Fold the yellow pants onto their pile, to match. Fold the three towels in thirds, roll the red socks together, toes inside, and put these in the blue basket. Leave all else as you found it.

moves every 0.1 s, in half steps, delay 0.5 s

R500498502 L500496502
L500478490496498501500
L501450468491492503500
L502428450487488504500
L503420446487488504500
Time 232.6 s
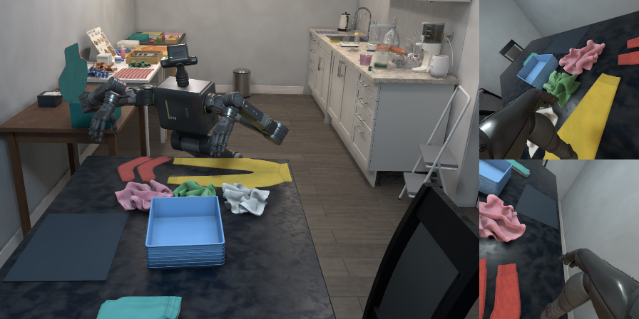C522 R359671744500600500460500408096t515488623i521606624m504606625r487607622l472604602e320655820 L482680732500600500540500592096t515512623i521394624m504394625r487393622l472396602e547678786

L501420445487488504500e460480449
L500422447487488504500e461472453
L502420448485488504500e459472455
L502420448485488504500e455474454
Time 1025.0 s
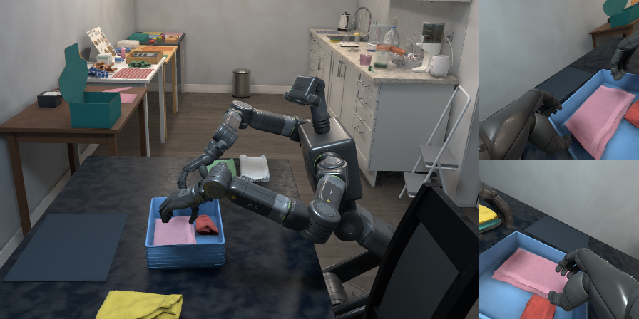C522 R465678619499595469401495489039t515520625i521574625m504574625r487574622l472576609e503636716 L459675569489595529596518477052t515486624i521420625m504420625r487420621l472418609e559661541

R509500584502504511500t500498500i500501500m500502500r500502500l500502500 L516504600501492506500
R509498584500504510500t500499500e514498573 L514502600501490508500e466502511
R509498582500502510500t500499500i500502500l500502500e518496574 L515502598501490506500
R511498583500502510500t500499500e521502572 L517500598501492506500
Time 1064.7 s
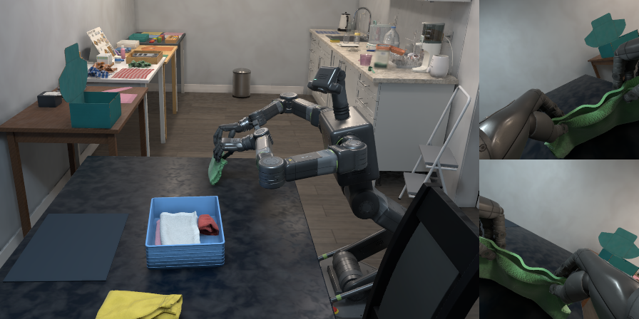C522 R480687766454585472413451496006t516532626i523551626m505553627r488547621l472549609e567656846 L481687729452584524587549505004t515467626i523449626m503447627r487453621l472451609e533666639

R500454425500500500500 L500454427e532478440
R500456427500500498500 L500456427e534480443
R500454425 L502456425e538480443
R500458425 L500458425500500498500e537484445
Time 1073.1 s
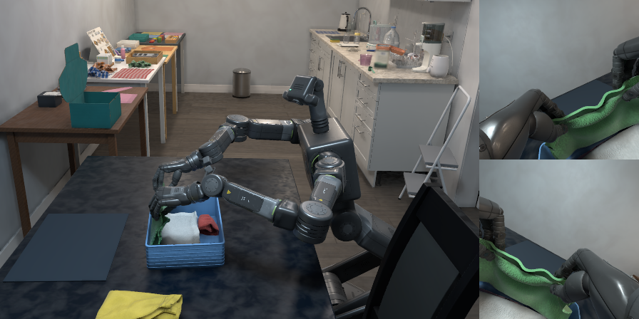C522 R436678619459586470411455491005t515532626i522550626m504553627r488548621l472549609e501649712 L440678582454586521589545509004t515467626i523449626m503448627r487453621l472451609e555662543

hold
hold
R520502501500500502500 L520504501500500502500
R536510502 L536510502
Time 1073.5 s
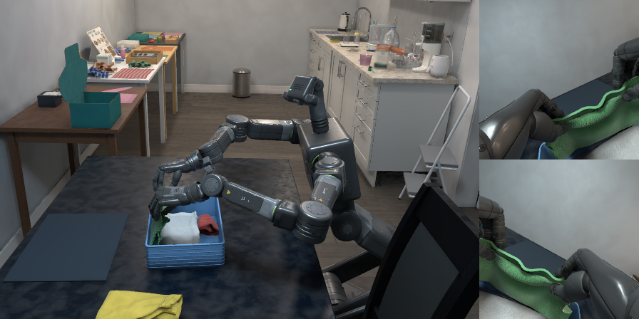C522 R436679619459586470411455491005t515532626i522550626m504553627r488548621l472549609e501649712 L440679582454586521589545509004t515467626i523449626m503448627r487453621l472451609e555662543

R546514501499500504500 L546514501499500504500
R544514501 L544512503
R542518503 L542518503500498502500
R540522504500498500500 L542522505
R539524506 L543524507500498500500
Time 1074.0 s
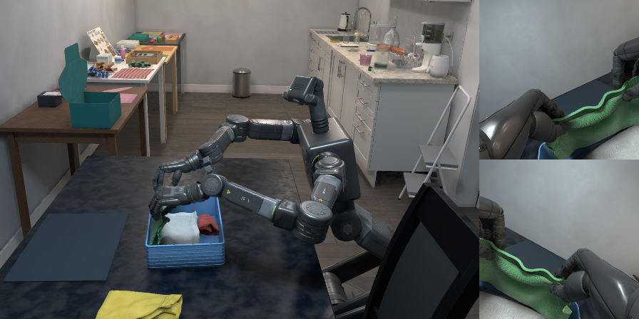C522 R436679619459586470411454491005t515532626i522550626m504553627r488548621l472549609e501649713 L440679582454586521589546509004t515467626i523449626m503448627r487453621l472451609e556662542

R539522506500496500500e496532510 L543522507500498498500
R538522506500498498500 L540524504
R534524505501500496500 L534524503501500496500
R532526505501500494500 L532526505501500494500
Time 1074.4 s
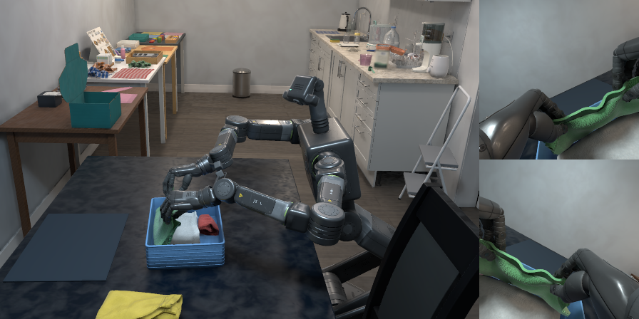C522 R445682619457585470412453491005t515532626i522550626m504553627r488548621l472549609e500651715 L449682582452585521588547509004t515467626i523449626m503448627r487453621l472451609e564662540

R530526503501500494500 L530524505501500494500
R526526504501498492500 L528526504499498492500
R522524504501498492500 L524524504499498492500
R517522505502498490500 L521522505502498490500
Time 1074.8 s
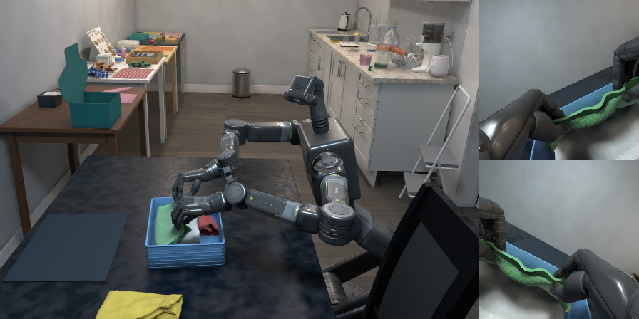C522 R453687620458585469412453490005t515532626i522550626m504553627r488548621l472549609e499656717 L457687583452585520588547511004t515467626i523449626m503448627r487453621l472451609e571661539

R516522503500498490500 L520522503502498490500
R512518502500498490500 L514518502502498490500
R510516502501498492500 L510516502501500492500
R508512503501500494500 L508512503501500492500
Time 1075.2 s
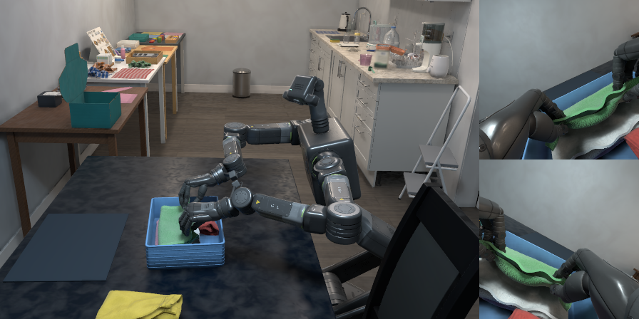C522 R459693620462587469410457489005t515532626i522550626m504553627r488548621l472549609e499660718 L463693584455587521590543511004t515467626i523449626m503448627r487453621l472451609e576660538

R508512503501500494500 L508512503499500494500
Re501498496 L504506503499500496500
R502502502500500498500
R502498500
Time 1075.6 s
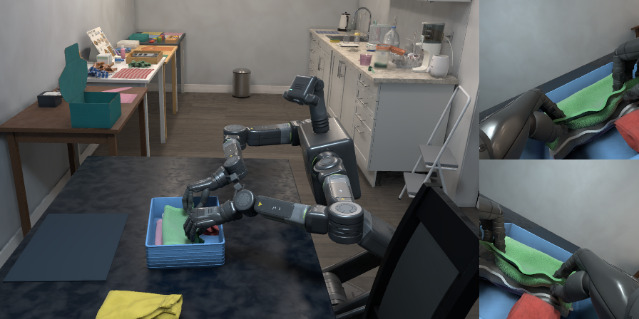C522 R462698620468590469408463488005t515531626i522550626m504553627r488548621l472549609e499662718 L467698584461590521592537513004t515467626i522449626m503448627r487453621l472451609e577659538

hold
hold
hold
R501496504502500488500r500501500 L504496503502500490500t502481494
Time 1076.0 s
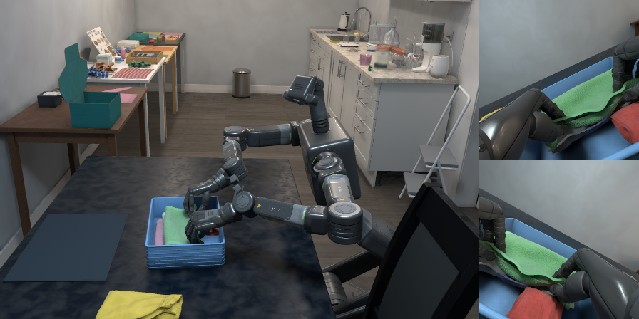C522 R463701621472591470406467487005t515531626i522550625m504552627r488548621l472549609e499663718 L468701584465591521594533513004t515467626i522449626m504448626r487453621l472451609e576660538

R501496506504500478500t501517495i499494497m500495497r500502500l500502500 L504494503504500478500t501484496i498507498m501504498r500499500l500498500
R501494506503500470500t500508497i499506501m500503498r499508501l500507500 L503494505505500470500t501493498i499498500m500497499r500492501l499491501
R503496507503500470500t500509498i499507501m500502498r500506501l500506500 L503496507505500470500i499496500m500499499r500493500l500494500
R503494505503500470500t500502499i499509500m500507499r500509500l501508500 L505494505503500472500t501498498i499495498m500493499r501492500l500492500
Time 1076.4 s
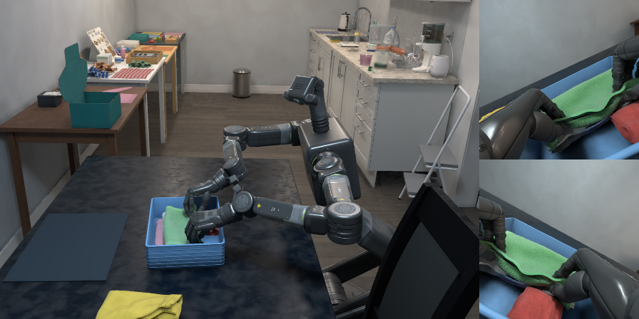C522 R463701620472591470406467487005t515531626i522550625m504552627r488548621l472549609e499663718 L468701584465591521594533513004t515467626i522449626m504448626r487453621l472451609e576660538

R505494505503500472500t500504499i499503498m500502499r500506500l500506500e500488490 L505494505503500470500t502493498i499494499m500499499r500497500l501497499
R505494507503498470500t500497499i499507498m500507499r500512500l500509500e500478490 L505494505505502470500t502498498i499489497m501493499r500493500l500494499
R503496507504498472500t500500499i500503498m500503499r500504501l500505500e502472490 L503496505504502472500t502497499i500492498m501497500r500497500
R503494505504500476500t500493499i500508499m500508499r500507500l500508500 L506494503502500476500t501504499i500488498m501491499r500492500l500492500e468498507
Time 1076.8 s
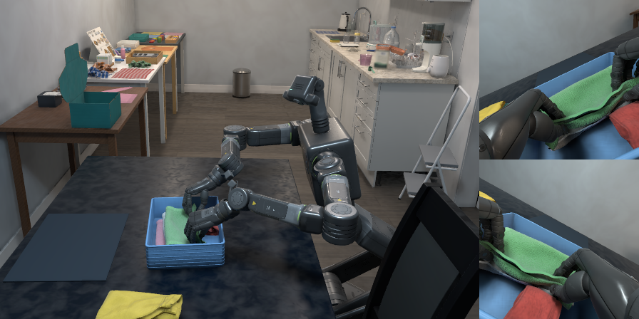C522 R463701621486595472402482487007t515533625i522554626m504555626r487552621l472552609e499662718 L468701584479595524597518514006t514468626i522449626m504446626r487449621l472446610e573660539

R506496503503500480500t500496500i500503501m500503500r500503500l500504500 L508496503502500478500t500505499i500496500r500495500
R508496503501500480500t500492500i500506501m500506500r500506500l500508500e502494486 L508494503501500480500t499510500i500495501m500490499r500491500l500491500
R508498503503500480500i500503501m500503501e502490486 L508496503503500482500i500499502m499496501l500494500
R508494503503500482500t500495500i500504500m500504500r500505500l500506500e503486484 L506494503503500482500t500507501i500497501m499497501r500494500l500494500
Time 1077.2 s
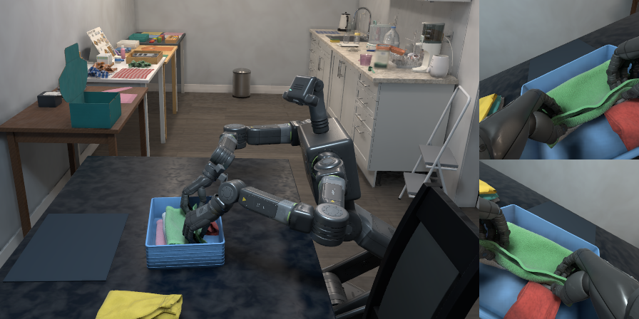C522 R464701622506596474401503486013t515534624i520562625m504562625r488562621l472561609e499660717 L470701585499596527599498513011t515465624i520439624m504440625r487442621l472440609e566662540

R508492503503500484500r500504500l500503500e504486487 L506492503503500484500t500504501r500496500l500496500
R506478503501500494500t500498500r500504500l500502500e503482492 L504476503499500492500
R502462502499500504500t500498500i500501500m500501500e503478496 L504462503499500504500t500502500i500499500m500499500
R500450502498500510500l500501500e502472500 L500452500498500510500
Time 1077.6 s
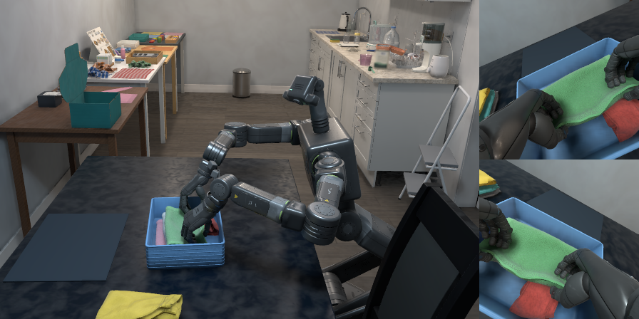C522 R466700622521595476403518486025t515527624i521568625m504568625r488568622l472569609e500657715 L471700585513595528598482513026t515472623i521432624m505431624r487434621l472431609e560662541

R500448502498500512500t500496500i500503500m500503500r500502500l500503500e504464503 L500450500498500512500t500502500i500498501m500498500r500498500l500498500e509486497
R498448502497500520500t500496500i500504500m500504500r500502500l500504500e503460505 L498446502497500520500t500504500i500496500m500496500r500496500l500496500
R494442501496500528500 L496442501496500528500t500503500i500497500m500497500r500497500l500497500
R494440501495500532500t500495500i500505500m500505500r500504500l500505500 L494440501495500532500t500506500i500494500m500495500r500494500l500495500
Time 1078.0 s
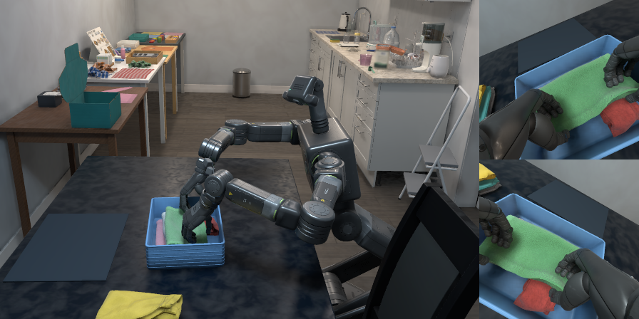C522 R467698623528594478404525487032t515524624i521571625m504571625r488573622l472573609e500654714 L472698586521593529596474513033t515477625i521429625m504429625r487429621l472427609e556662542

R494438501495500532500t500497500i500503500m500503500r500503500l500503500 L494438501497500532500t500502500i500498500m500498500r500498500l500498500
R494440501495500532500t500493500i500506500m500506500r500507500l500506500 L494438501497500534500t500507500i500493500m500493500r500493500l500493500
R494444501495500530500r500505500 L494444501497500532500
R498462502497500520500 L496462501497500520500l501496500
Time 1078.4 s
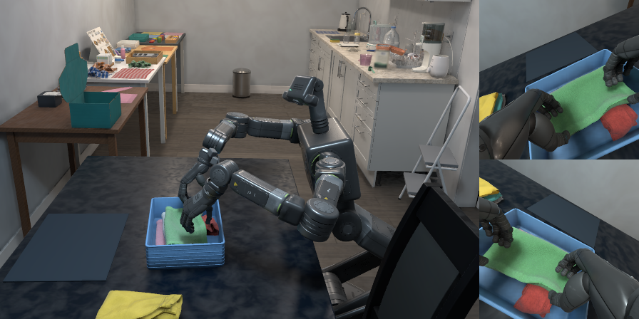C522 R466688623517596476402515486039t515520624i521574625m504574625r488575622l472576609e501647715 L471688585510596528598486513039t515480624i521427625m504426625r487426621l472424609e558659542

hold
hold
hold
hold
